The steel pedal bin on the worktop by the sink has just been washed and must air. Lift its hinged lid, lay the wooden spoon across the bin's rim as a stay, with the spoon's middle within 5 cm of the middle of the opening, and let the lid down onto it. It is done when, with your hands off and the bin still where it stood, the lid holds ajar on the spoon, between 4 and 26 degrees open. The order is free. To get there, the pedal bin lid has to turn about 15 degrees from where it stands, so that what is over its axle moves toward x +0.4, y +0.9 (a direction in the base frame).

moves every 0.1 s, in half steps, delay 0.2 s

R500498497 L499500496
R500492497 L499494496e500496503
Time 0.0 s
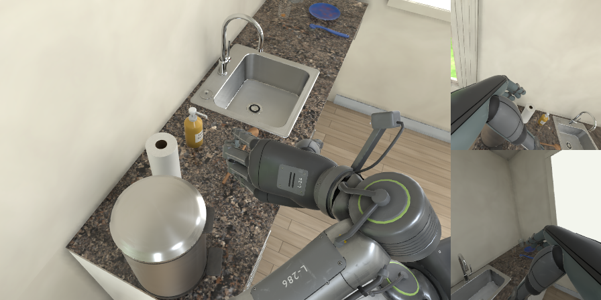C552 R719656497429560536517465592114t518487647i525624648m505625649r485625645l467623622e802667391 L526607341510561579599498489114t518513647i525376648m505376649r485375645l467377622e494628257

R500478497e498486504 L500480497e498482501
R499460496e500468503 L500462497e500464500
R501446494e498454504 L502446496e513448478
R501436494e496450505 L501438494e552424420
R501436494e496452505 L501438494e558424418
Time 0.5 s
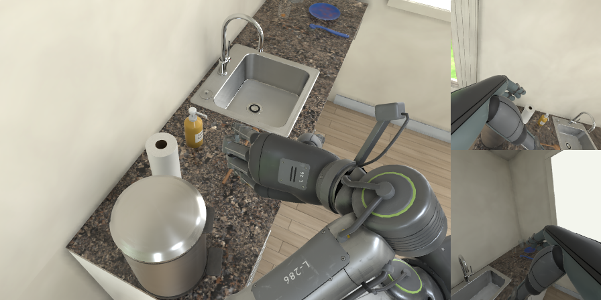C552 R719650497429560536517465592114t518487647i525624648m505625649r485625645l467623622e802662391 L526601341511560579599498488114t518513647i525376648m505376649r485375645l467377622e494622255

R502442493e496456505 L502442493e537434452
R502454496e498460504 L502452496e481460527
R498470501e500468503 L498468501e434484598
Le442498586
R494496502
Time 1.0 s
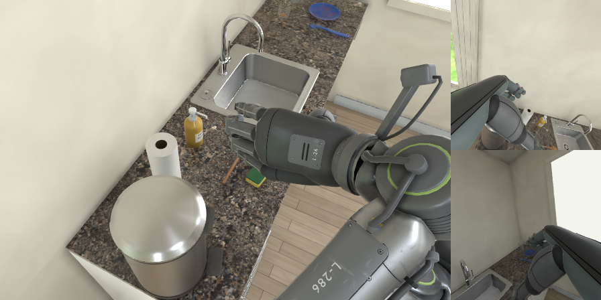C552 R720638496429560536517465592114t518487647i525624648m505625649r485625645l467623622e802652391 L526590340511561579599498489114t518513647i525376648m505375649r485375645l467377622e501610246

hold
R506492488
L505496486
R504496492
L492500509501500502500t500497501i500503501m500503500r500503500l500502501e498500504
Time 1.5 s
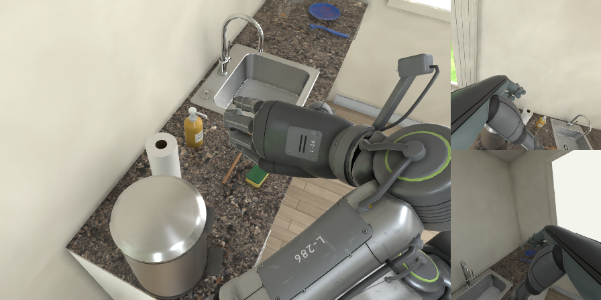C552 R719637496429560536517465592114t518487647i525624648m505625649r485625645l467623622e803649390 L526589340511560579599498489114t518513647i525376648m505375649r485375645l467377622e494609256

L477502533500500507500t500494501i500506501m500507500r500507500l500505503e496500508
L462502556500502513500t500491501i500509501m500509500r500509500l500507503e490504523
L450502576500502517500t500490500i500510500m500510500r500510500l500507503e471514555
L439506589500502520500t500490500i500509499m500510500r500510500l500505503e458530584
L431510598501502522500t500490500i500509500m500511500r500510500l500505502e452540602
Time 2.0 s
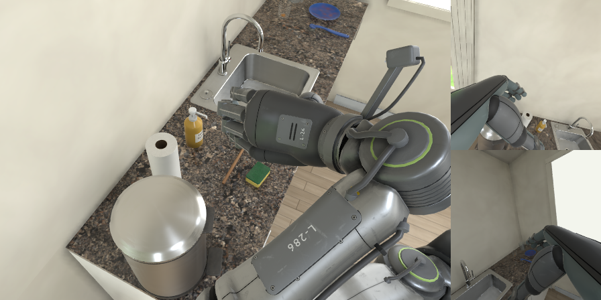C552 R719638497429560536517465592114t518487647i525624648m505625649r485625645l467623622e802650391 L522589347508561579599503488102t518504648i525385650m505384649r485383645l467384626e493610257

L426516601503502523500t500490500i500509500m500511500r500510500l501507503e454552605
L423520601502500526500t500489500i500510500m500510500r500510500l501508502e457562603
L422522599502498526500t500490500i500510500m500510500r500511500l500510502
L420524596502496526500t500492500i500504500m500505500r500505500
L421526595502494526500t500498500i500504500m500504500r500504500l500505500
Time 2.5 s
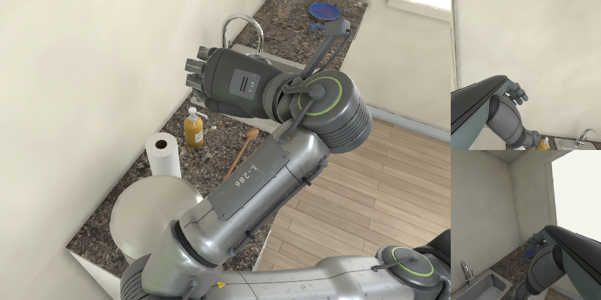C552 R719638497429560536517465592114t518487647i525624648m505625649r485625645l467623622e802650391 L505592371499562579597520486069t518488648i525401649m505401649r485400645l468395630e484618278

L421528595503492528500t500498500i500503500l500504500
L424526595503488530500t500495499i500504499m500503499r500502500l500504500
L429522594503484530500t500501500i500501500m500501500l500500499
L438520590503480530500t500498500i500501500m500501500l500501500
L454518582502478529500t500501500i500499500m500500501
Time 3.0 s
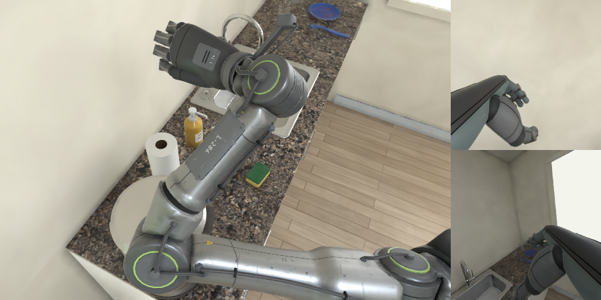C552 R719638497429560536517465592114t518487647i525624648m505625649r485625645l467623622e802649391 L487598394482559579591540490055t518480648i525408649m505407649r485406645l467404630e479637303

L470516576501476527500
L485514569498472524500
L499518561494470522500
L512524556492468519500
L526532548488466517500
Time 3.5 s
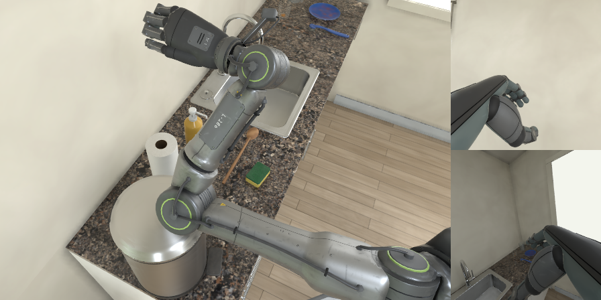C552 R719638497429560536517465592114t518487647i525624648m505625649r485625645l467623622e803648390 L477602414455553572580559506056t518481648i525407649m505407650r485406645l467404630e490662344

L537538539485464514500
L547550525484462512500
L550562510481460512500
L548574491480458513500
L543586475478458511500
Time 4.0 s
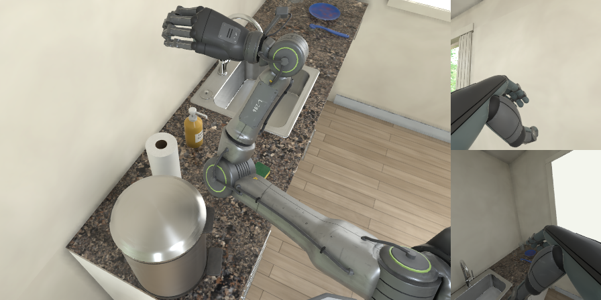C552 R719638497429560536517465592114t518487647i525624648m505625649r485625645l467623622e803648390 L483611421434554553571568519056t518481648i525407649m505408650r485406645l467404630e509675367

L537596459480458510500
L530604447480458510500
L527606439480460513500
L525608433480462513500
L526608428480464513500
